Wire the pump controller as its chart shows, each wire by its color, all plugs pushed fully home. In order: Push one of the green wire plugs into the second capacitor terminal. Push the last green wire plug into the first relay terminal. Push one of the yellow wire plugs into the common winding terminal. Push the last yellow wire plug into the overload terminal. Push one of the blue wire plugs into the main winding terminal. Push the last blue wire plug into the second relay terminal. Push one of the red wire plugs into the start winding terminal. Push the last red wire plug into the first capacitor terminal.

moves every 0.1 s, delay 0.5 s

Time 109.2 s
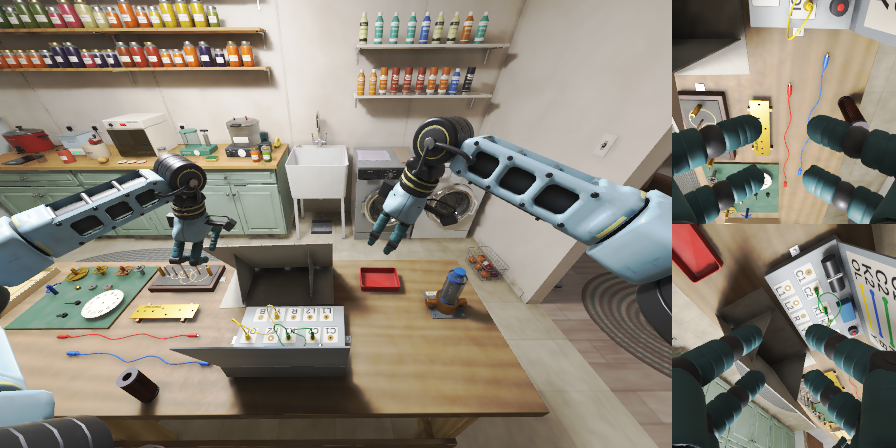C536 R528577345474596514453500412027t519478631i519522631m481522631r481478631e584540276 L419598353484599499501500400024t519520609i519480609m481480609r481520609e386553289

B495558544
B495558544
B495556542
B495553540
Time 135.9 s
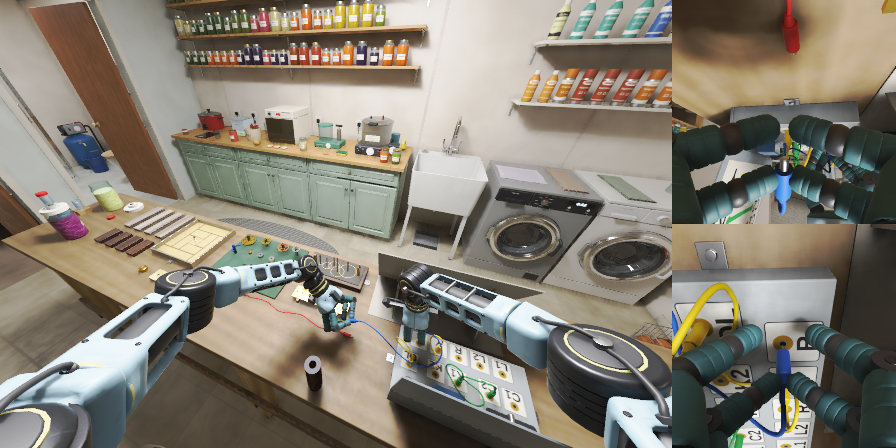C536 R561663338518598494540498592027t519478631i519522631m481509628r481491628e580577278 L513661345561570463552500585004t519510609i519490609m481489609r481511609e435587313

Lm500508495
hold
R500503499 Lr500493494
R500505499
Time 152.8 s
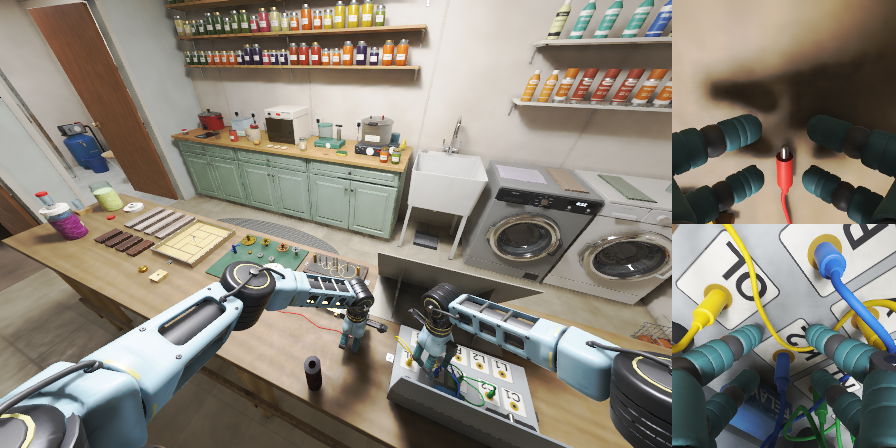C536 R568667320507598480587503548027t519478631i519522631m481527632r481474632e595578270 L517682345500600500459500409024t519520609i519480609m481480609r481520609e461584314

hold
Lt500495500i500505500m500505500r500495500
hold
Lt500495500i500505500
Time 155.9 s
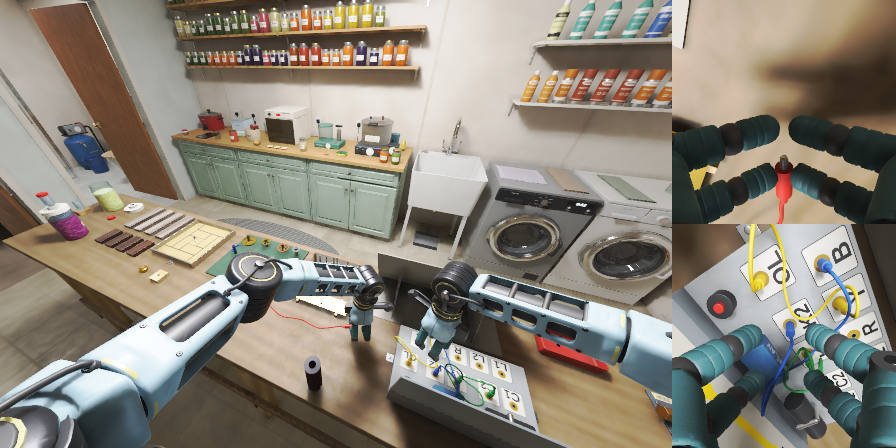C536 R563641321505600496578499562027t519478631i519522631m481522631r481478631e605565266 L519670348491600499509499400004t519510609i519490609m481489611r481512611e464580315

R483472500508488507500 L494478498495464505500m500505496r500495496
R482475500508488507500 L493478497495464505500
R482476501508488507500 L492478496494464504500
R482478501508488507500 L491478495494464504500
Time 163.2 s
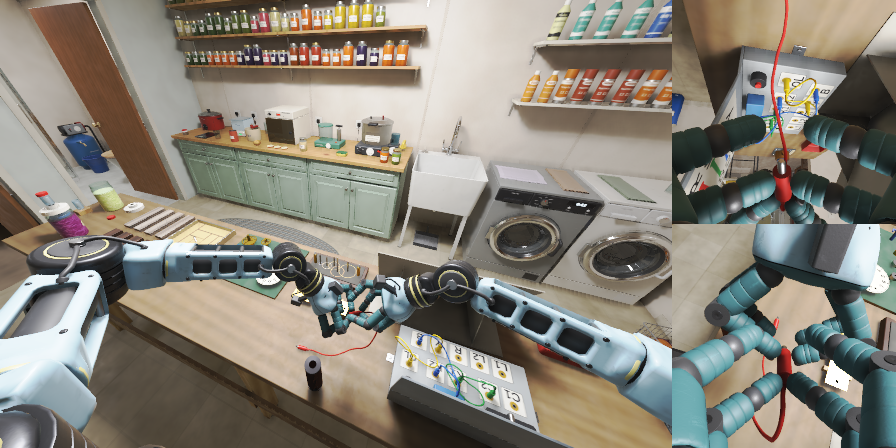C536 R515615327427566517504479598027t519478631i519522631m481509628r481491627e607574261 L511628329560579489519500598022t519519609i519481609m481487604r481512605e408564309

hold
L497494499
L491485500500500502500r500501500
L481472503501501506500
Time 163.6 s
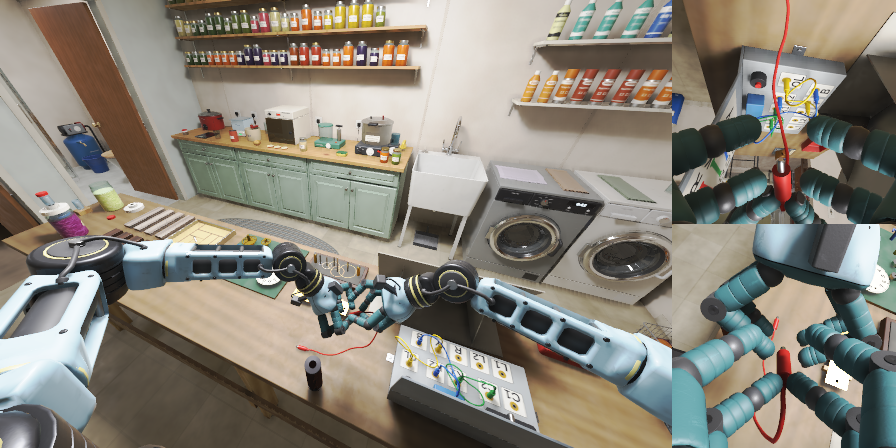C536 R515615327427566517504479598027t519478631i519522631m481509628r481491627e607574261 L510628329560579489519500598024t519520609i519480609m481481608r481519608e408564309

L469461506502501511500
L457466508503502517500
L449485510504502522500e490483491
L447511511504503523500e494491495
L452534511504503522500e499498499
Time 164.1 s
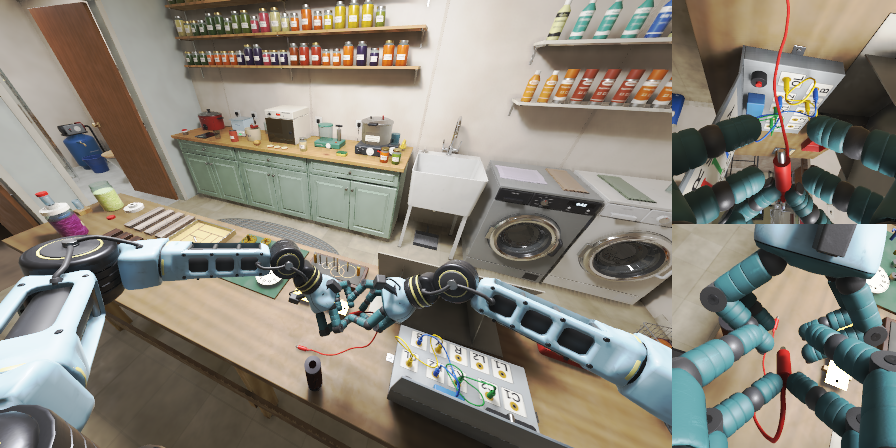C536 R515615327427566517504479598027t519478631i519522631m481509628r481491627e607574261 L509625330559580489519500598024t519520609i519480609m481480609r481520609e407563309

L460550509504502520500
L467559507504502518500
L473563505504502516500
L477565504503502514500
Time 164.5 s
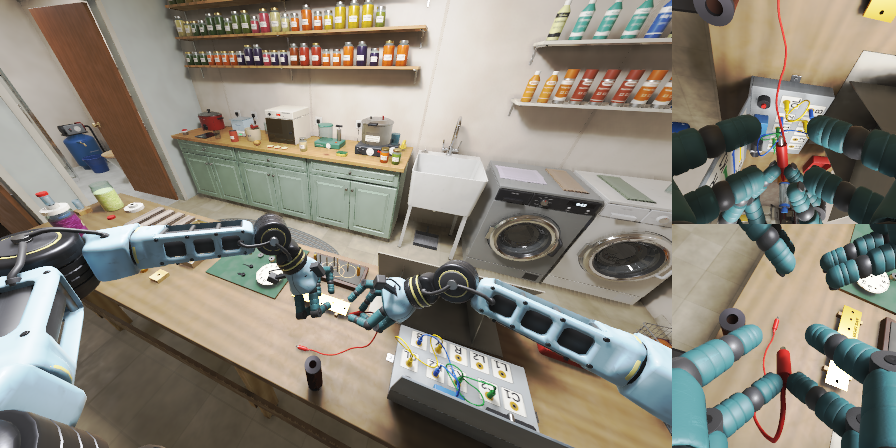C536 R515615327427566517504479598027t519478631i519522631m481509628r481491627e607574261 L494617333542590491521500598024t519520609i519480609m481480609r481520609e403557306

L480567503503501512500
L483568503504501511500e521520513
L485565502504501510500e523520513
L489558501503501509500
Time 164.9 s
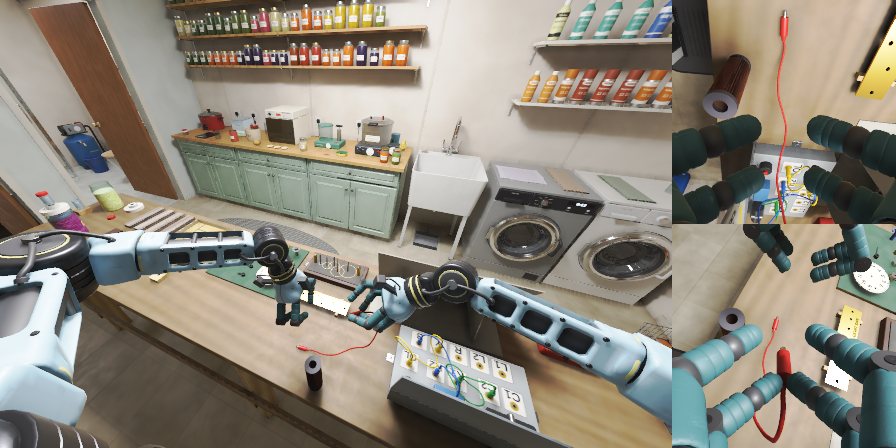C536 R515615327427566517504479598027t519478631i519522631m481509628r481491627e607574261 L480633337521598494523500597024t519520609i519480609m481480609r481520609e403558305

L492548500502501507500
L496536499
L498523499
hold
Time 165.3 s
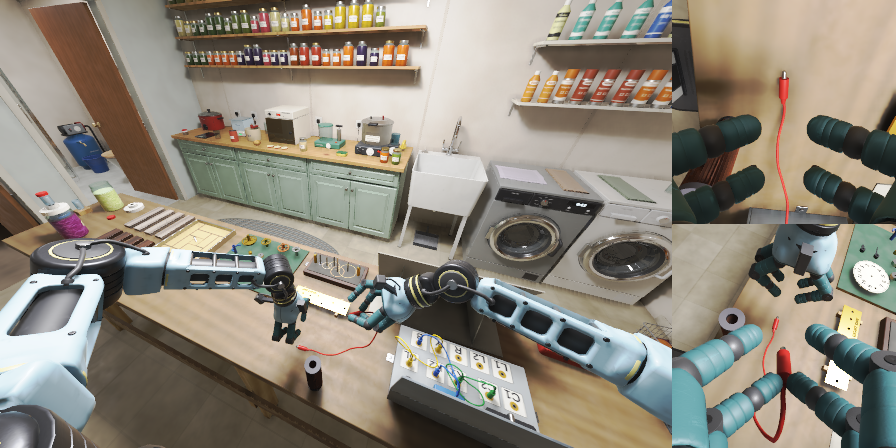C536 R515615327427566517504479598027t519478631i519522631m481509628r481491627e607574261 L473656339507600497525501597024t519520609i519480609m481480609r481520609e408565309

hold
hold
L500500498
hold
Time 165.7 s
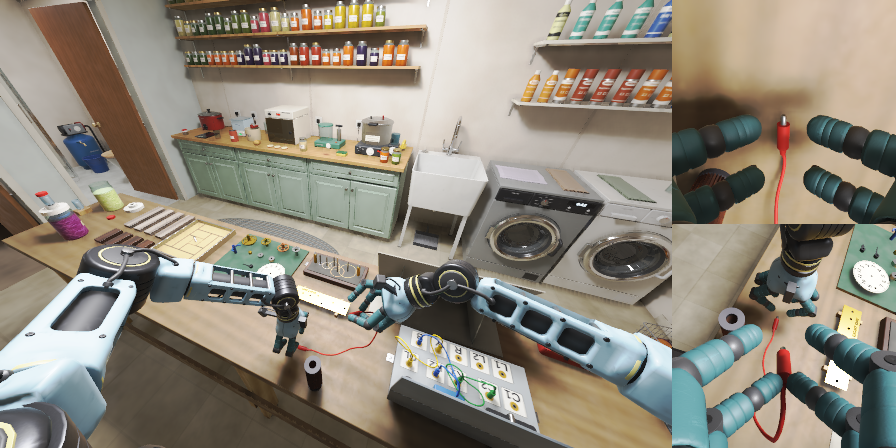C536 R515615327427566517504479598027t519478631i519522631m481509628r481491627e607574261 L470672339500600499526501597024t519520609i519480609m481480609r481520609e415571312

L500501498
L500508499501500500500
L499516499
L499522499
L500523499501500500500
L500519499
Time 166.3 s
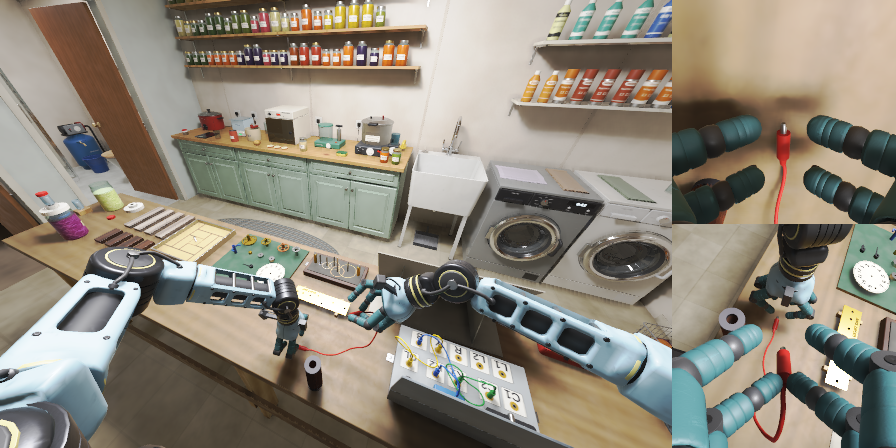C536 R515615327427566517504479598027t519478631i519522631m481509628r481491627e607574261 L470674339500600499526501597024t519520609i519480609m481480609r481520609e416572312

L500514499
L500508499
hold
L500501499
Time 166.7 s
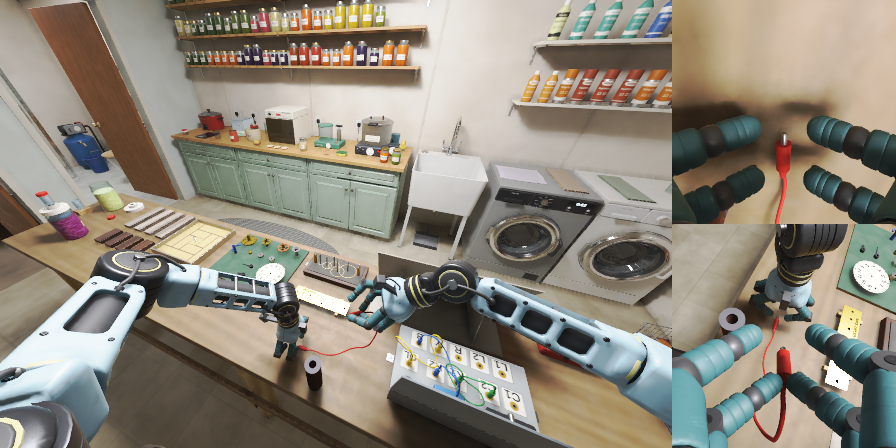C536 R515615327427566517504479598027t519478631i519522631m481509628r481491627e607574261 L470678339500600500526500597024t519520609i519480609m481480609r481520609e417575312

hold
hold
Lt500495500i500510500m500505500r500490500
hold
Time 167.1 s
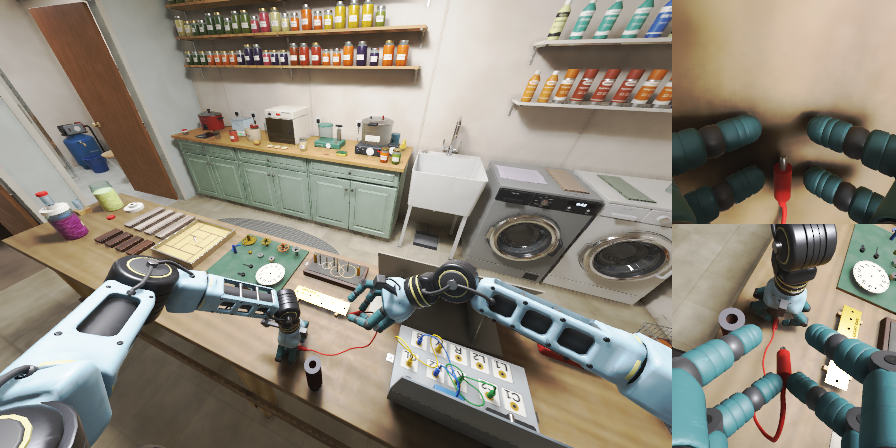C536 R515615327427566517504479598027t519478631i519522631m481509628r481491627e607574261 L470684339500600500526500597024t519520609i519480609m481480609r481520609e419578312

Lt500495500i500505500r500495500
Lt500495500i500504500m500505500r500496500
L500500498t500495500m500505500
hold
Lt500500499i500502499m500502499r500498499
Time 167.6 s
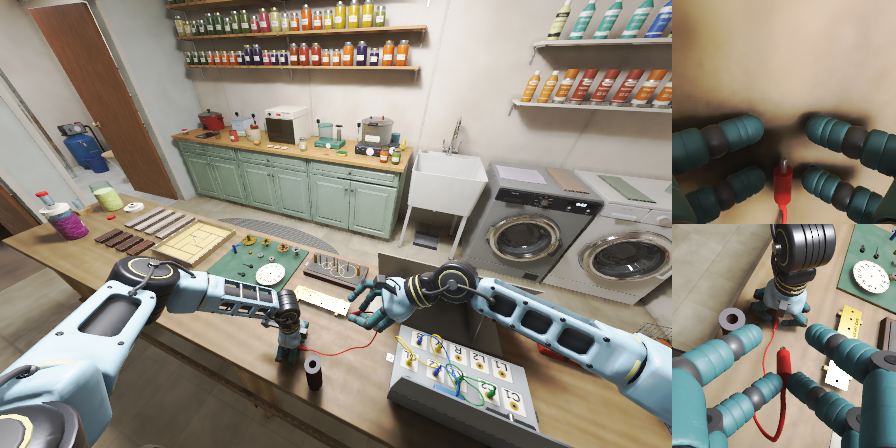C536 R515615327427566517504479598027t519478631i519522631m481509628r481491627e607574261 L470685339500600501526500597018t519518609i519483609m481482609r481517609e420578312

Lt500499498i500504497m500504497r500495497
Lt500498497i500506495m500506495r500492495
hold
L500500499t500497498i500505497m500507495r500492495
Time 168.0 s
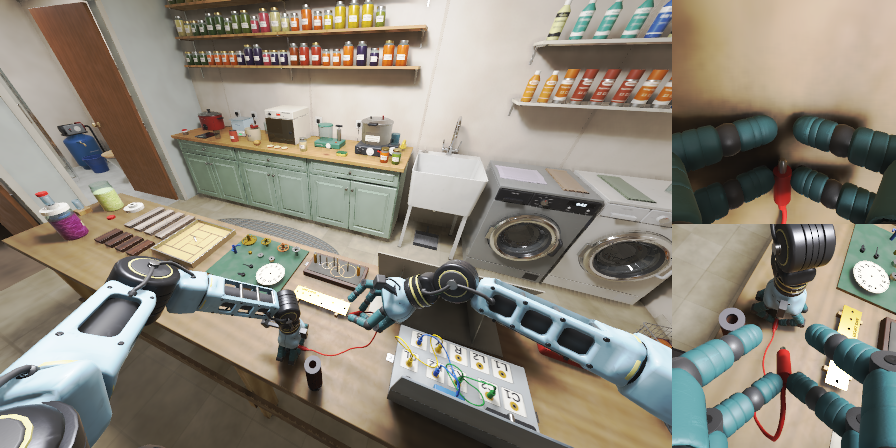C536 R515615327427566517504479598027t519478631i519522631m481509628r481491627e607574261 L470685339500600501526499597007t519512609i519489609m481487609r481512609e420578312

Li500503499m500507496
Lt500498500i500502500
Lt500500501i500500501m500505497r500494497
L500498499t500503502i500496503m500501500r500498499
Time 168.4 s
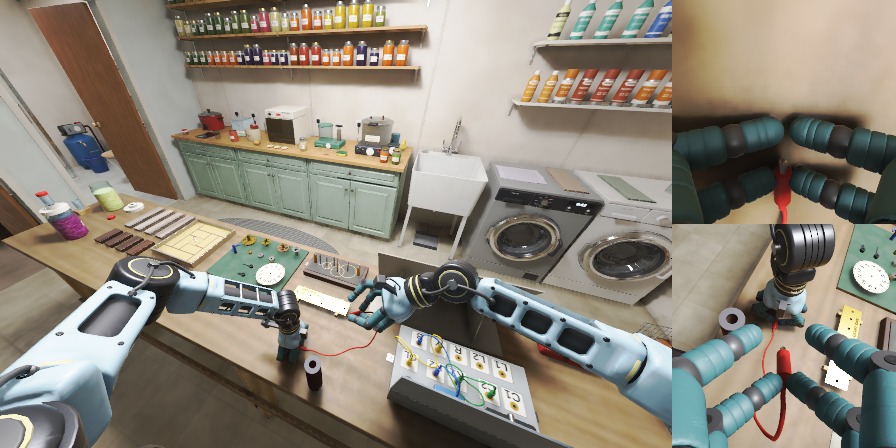C536 R515615327427566517504479598027t519478631i519522631m481509628r481491627e607574261 L470685339500600500526500597001t519510607i519493606m481488608r481511608e419578312

R501500499 L502490502t500502503i500494504m500502502r500500501
R503501499500500499500 L506479506500500499500
R509503499499502495500 L513464511499502497500i500497502
R516505499499505490500 L520452513498503494500m500504499
R525508499497507486500 L528447512497504491500
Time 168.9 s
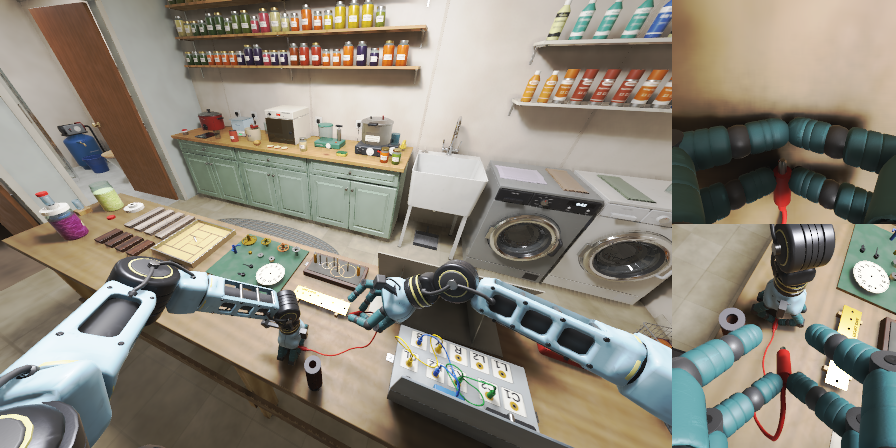C536 R515615327427566517504479598027t519478631i519522631m481509628r481491627e607574261 L470685339500600500526499597000t519509607i519495605m481488608r481510608e419578312

R533510499496508484500 L534447508497505489500r500498499
R542513499495509482500 L540450504496506488500m500504498
R550515500495510481500 L544454501496506488500r500497498
R555517500494510480500 L548459497495506487500
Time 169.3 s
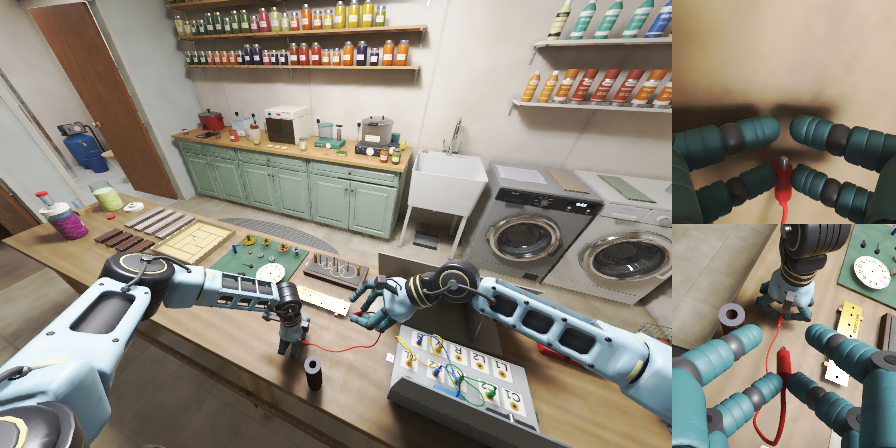C536 R517616327429569518505480598027t519478631i519522631m481509628r481491627e608574261 L472677342502600500527499596004t519511609i519490609m481488611r481512610e418576312

R558519500493510480500 L550464495495506487500m500504497r500496497
R559520500492510480500e504488497 L549470493495506487500e519496509
R559522500492510480500e502490499 L548474491495506487500r500495497e521498509
R558524500491510481500e500493501 L547478491495506487500e522501508
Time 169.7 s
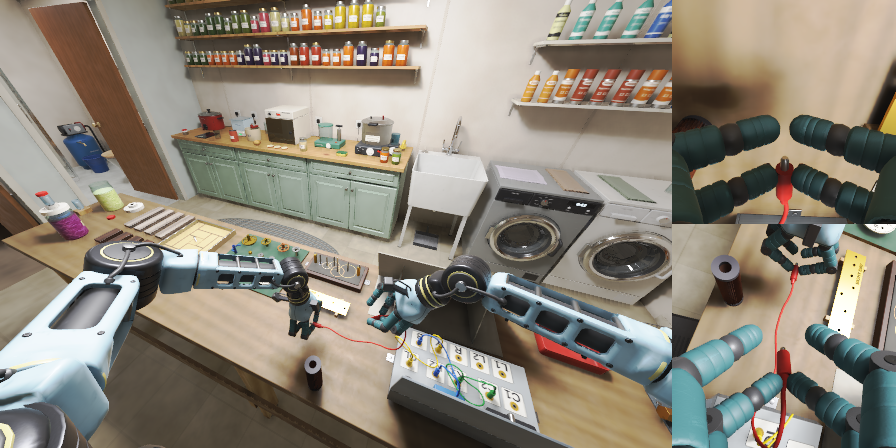C536 R529620327445581520511483598027t519478631i519522631m481509628r481491627e610569260 L484659345514599496532500595004t519511609i519490609m481489610r481512610e417570313

R557526501491510481500 L546481490494506488500m500504497r500495497e522507506
R556529501491510482500 L545485490494506488500
R554532501490509482500 L543488489494506488500m500504496
R550537501490509482500 L540491490494506488500r500494496
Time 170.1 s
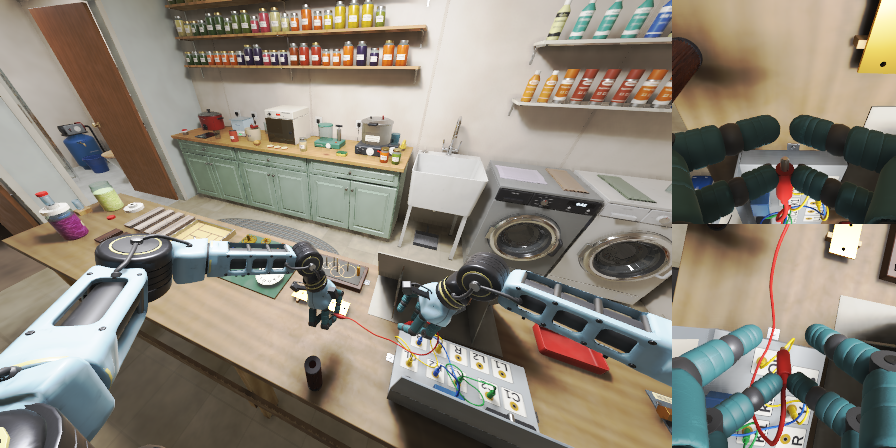C536 R549627328467593518519488597027t519478631i519522631m481509628r481491627e613565257 L501648343528595488539500592004t519511609i519490609m481489610r481512610e421568316

R545541500489509483500 L537494491494506488500
R535543500491508485500 L529496493494505490500
R525541500492507488500 L521498494496504491500r500494496
R514534499495504492500 L512499496497502494500
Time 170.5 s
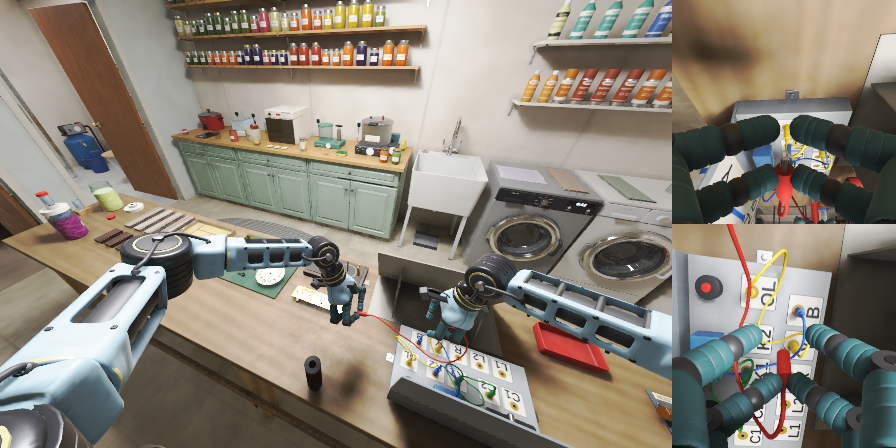C536 R569636328489599510528493596027t519478631i519522631m481509628r481491627e613563257 L517641340539590479546500589004t519511609i519490609m481489610r481512610e428569318

R506525499 Lr500494496
R501515499
Lm500505497r500494496
hold
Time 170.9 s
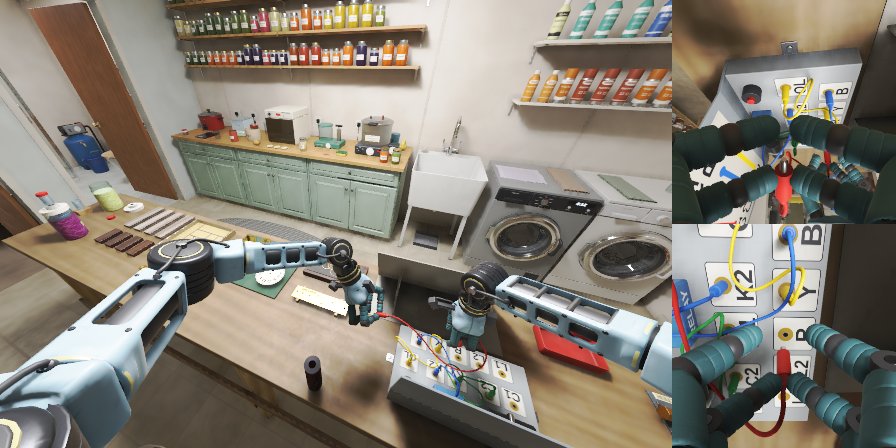C536 R584650328508600498537499593027t519478631i519522631m481509628r481491627e608567262 L529639337548582470552501585004t519511609i519490609m481489609r481511610e436573319

hold
Lm500506496r500493495
hold
hold
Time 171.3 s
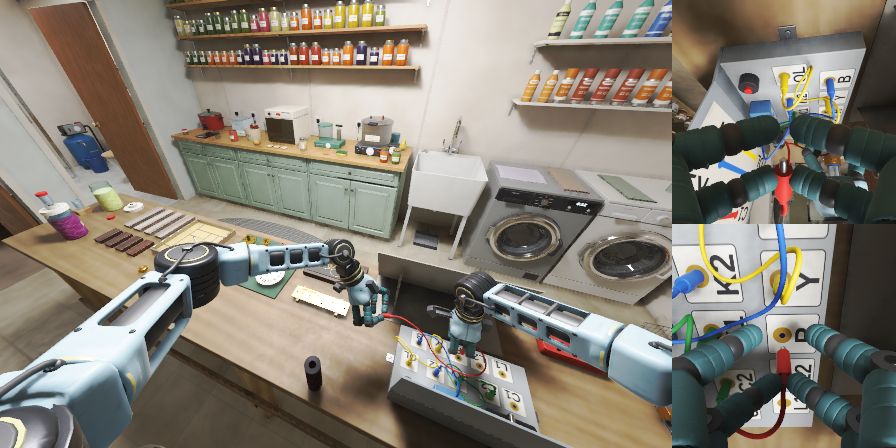C536 R587658328513599494540500592027t519478631i519522631m481509628r481491627e604571265 L532639336551580468553500585004t519511609i519490609m481489609r481511609e438575318

hold
R499499499
hold
R498499499 Lm500507496
hold
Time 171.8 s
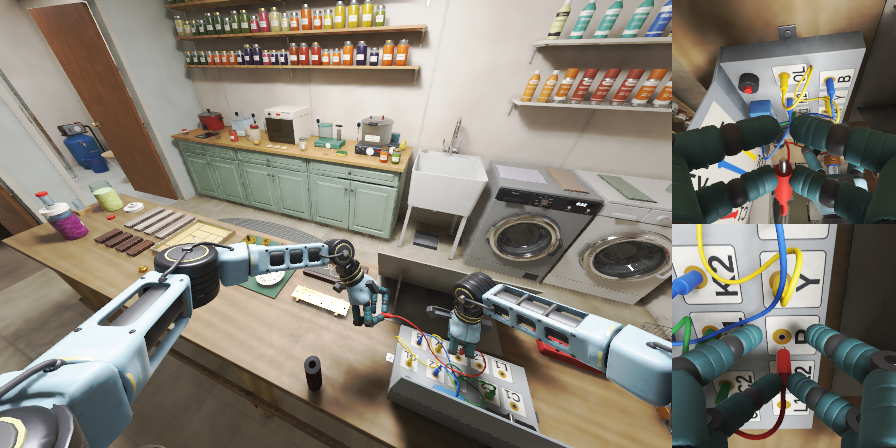C536 R587659328513599494540500592027t519478631i519522631m481509628r481491627e603572265 L532639336551580468553500585004t519511609i519490609m481489609r481511609e438575318

Lr500493495
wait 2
R500502498500500497500
R500505498500500494500
R499508498499500492500 Lm500507496
R499509498499500492500 Lr500492495
R498509498499500494500
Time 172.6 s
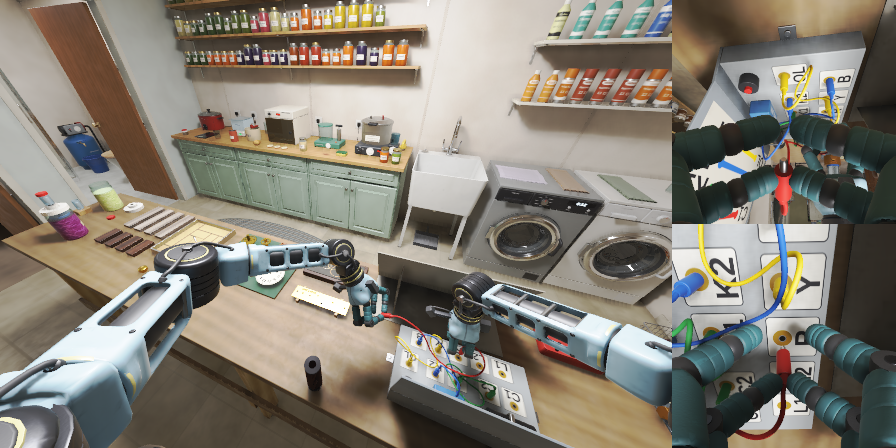C536 R586659328513599494540500592027t519478631i519522631m481509628r481491627e603572265 L532639336551580468553500585004t519511609i519490609m481489609r481511609e438575318

R499510498
R499509498 Lm500508496
R500507498
hold
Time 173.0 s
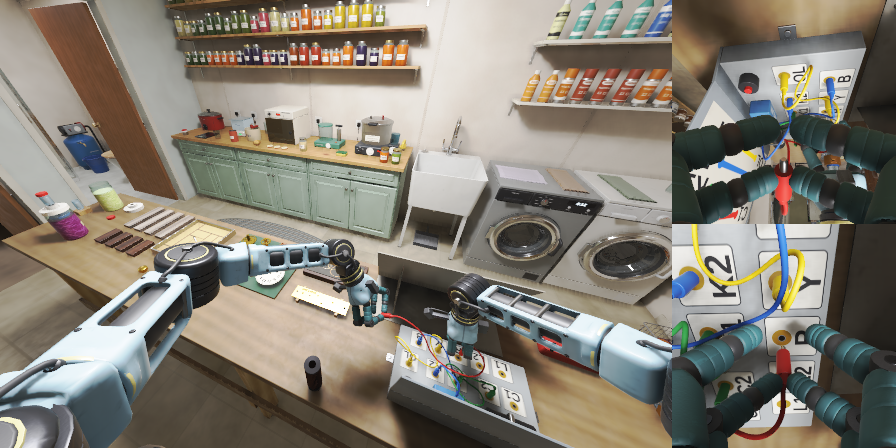C536 R587660328518598494540498592027t519478631i519522631m481509628r481491627e602572267 L532639336551580468553500585004t519511609i519490609m481489609r481511609e438575318

Lr500492494
hold
Lm500508495
hold
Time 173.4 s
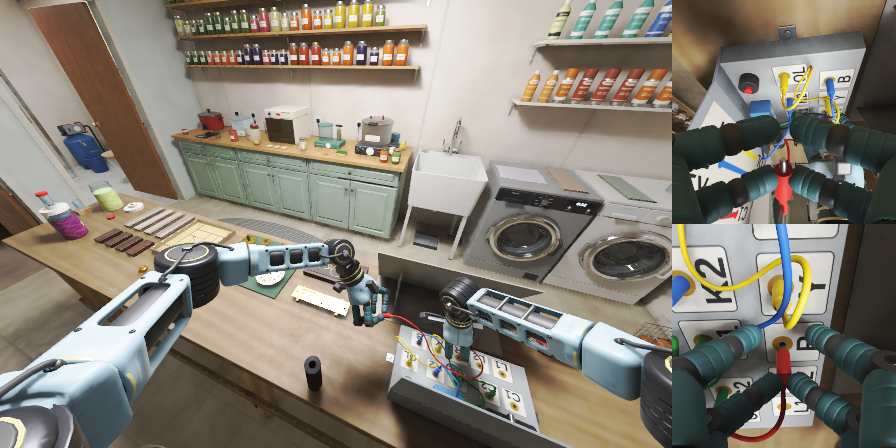C536 R586664328523597493540497592027t519478631i519522631m481509628r481491627e599574268 L532639336551580468553500585004t519511609i519490609m481489609r481511609e438575318

hold
R500504499
R500506499
R500509498
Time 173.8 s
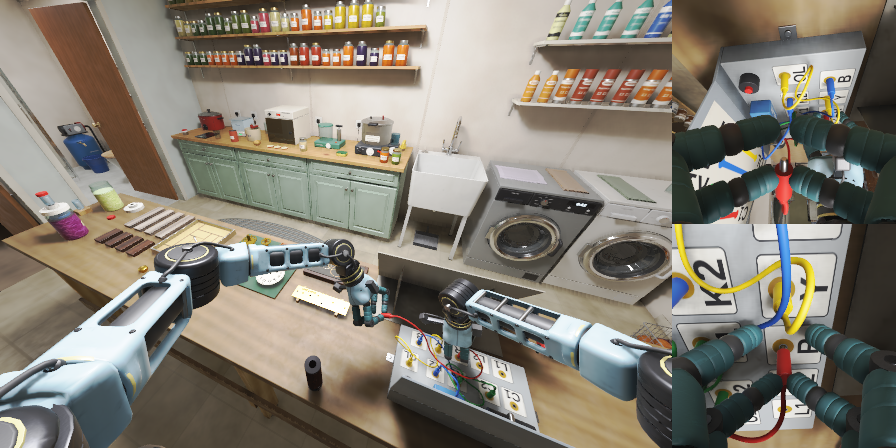C536 R587664328523597493539497592027t519478631i519522631m481509628r481491627e599574269 L532639336551580468553500585004t519511609i519490609m481489610r481511610e438575319

R500510498 Lm500508494
R500511498 Lr500491493
R500512498
R501513498
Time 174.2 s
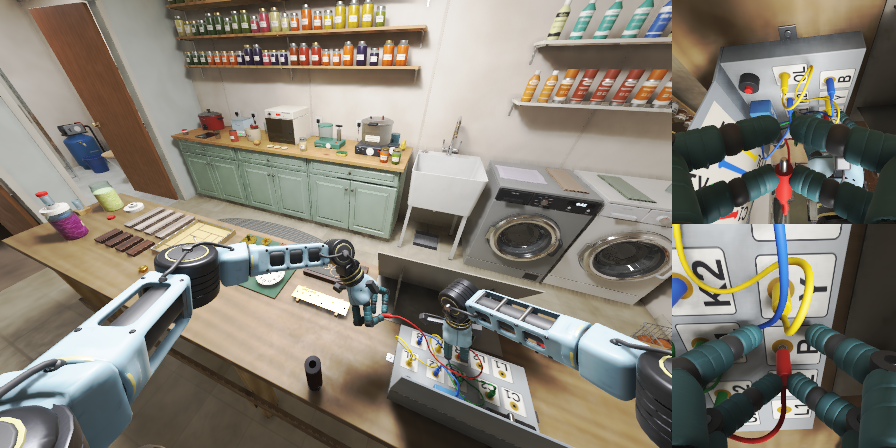C536 R587665328523597493540497592027t519478631i519522631m481509628r481492627e599575269 L532639336551580468553500585004t519511609i519490609m481489610r481511610e438575319

R501514498
R501511498
Lm500508494
R501507498
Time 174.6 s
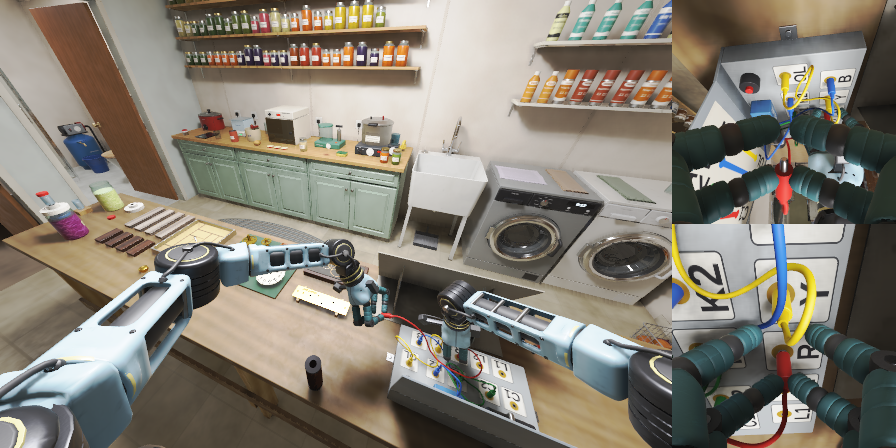C536 R587666329524597493539497592027t519478631i519522631m481510627r481492626e598576270 L532639336551580468553500585004t519511609i519490609m481489609r481511609e439576319

R501504499 Lr500491493
R502501499
R501499499
R501499498
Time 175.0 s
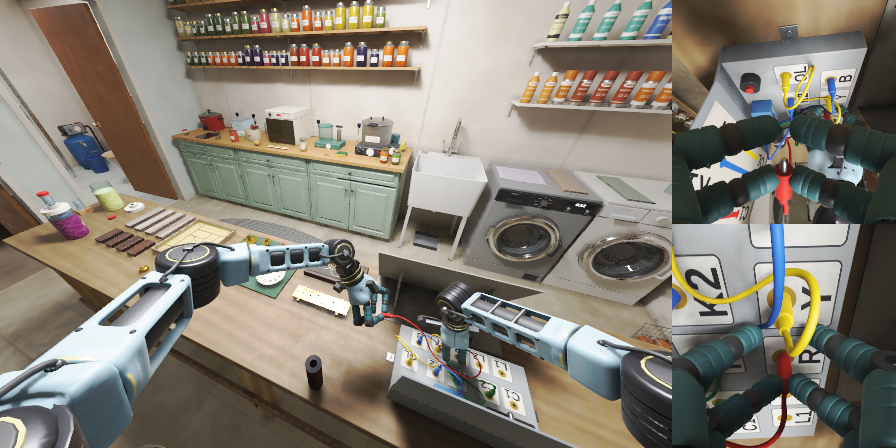C536 R587668329524597493540497592027t519478631i519522631m481510626r481492625e597577270 L532639337551580468553500585004t519511609i519490609m481489609r481511609e439576319

hold
hold
hold
Rm500515504r500484505 Lr500491492
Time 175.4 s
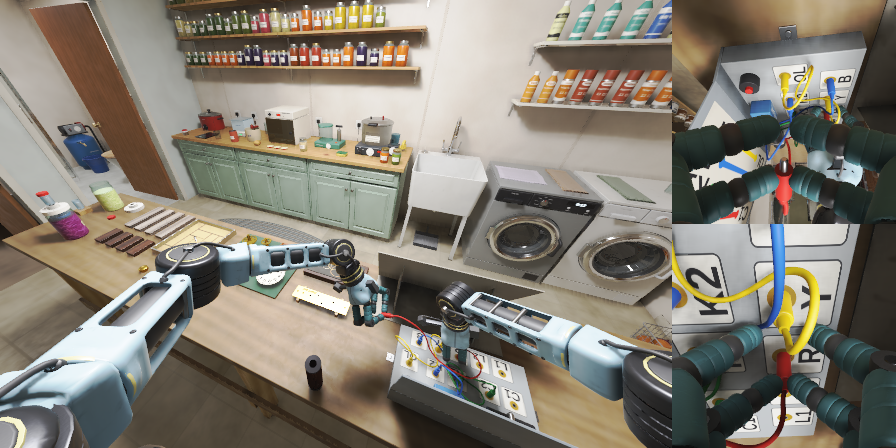C536 R587667328524597493539497592027t519478631i519522631m481509627r481491626e597576270 L532639337551580468553500585004t519511609i519490609m481489609r481511609e439576319

Rm500518505r500481506 Lm500508493
Rm500520505r500479506
R500498499m500508502r500491502
R499488499500500501500m500499500r500501500 Lr500491493
R498475499501500502500r500505499
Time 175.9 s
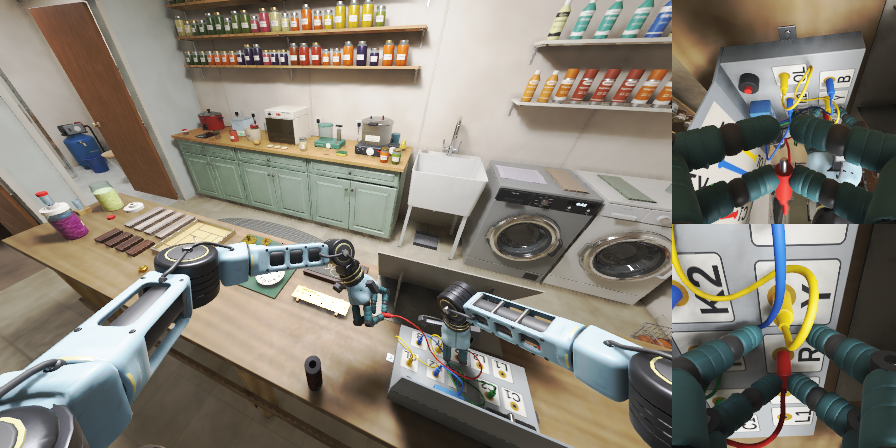C536 R586667328523597493539497592027t519478631i519522631m481509627r481491627e598576269 L532639336551580468553500585004t519511609i519490609m481489609r481511609e438575318

R494459498503500506500m500496499 Lm500509494
R489446498505501511500
R481439497508501516500
R474439497510501520500
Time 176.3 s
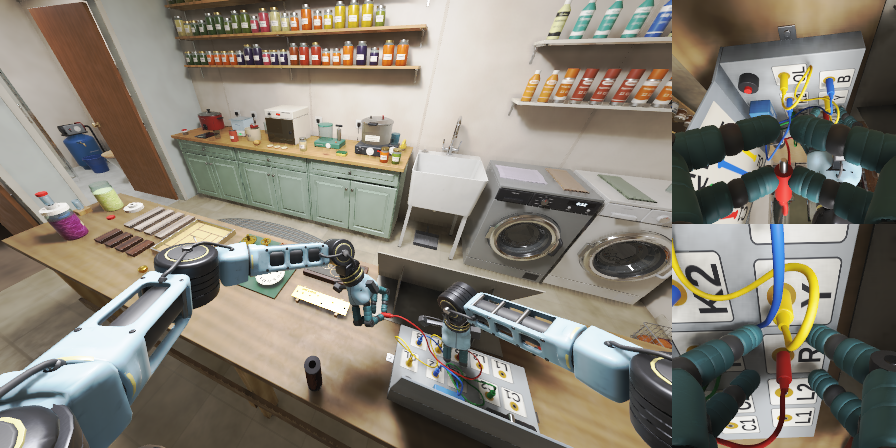C536 R586667328523597493539497592027t519478631i519522631m481527632r481473633e598576268 L532639336551580468553500585004t519511609i519490609m481489609r481510609e438575318

R467442496511501523500e526482474 Lm500509495
R460446497512501526500e522486475 Lr500491494
R454452496513502528500
R450457497514502530500
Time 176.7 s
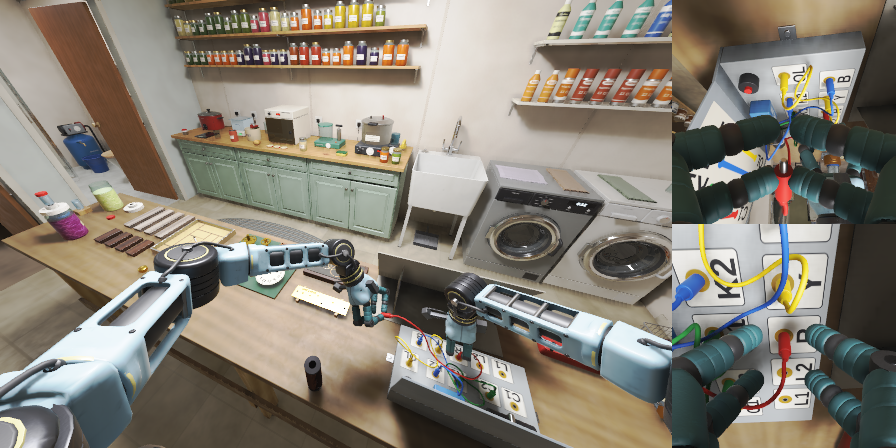C536 R585656328517598496540497592027t519478631i519522631m481523631r481477632e604570265 L532639336551580468553500585004t519511609i519490609m481489609r481510609e438575318

R447464498515502531500
R445470499516502531500
R448479501515502529500
R454488504514501526500
